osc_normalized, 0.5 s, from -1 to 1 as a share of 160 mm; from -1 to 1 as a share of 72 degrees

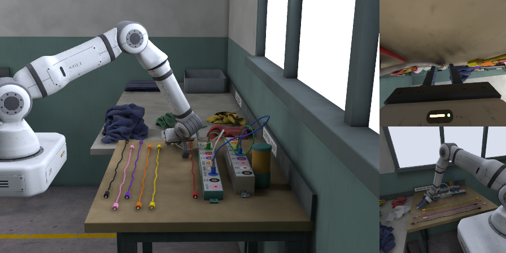R 528 425 875, -25 81 -53, -96 -29 0, 32. Camera 532 -1305 1420, 3 96 -27, 100 -3 0

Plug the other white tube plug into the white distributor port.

[0.002, 0.001, 0.002, 0.000, 0.000, 0.000, 1.00]
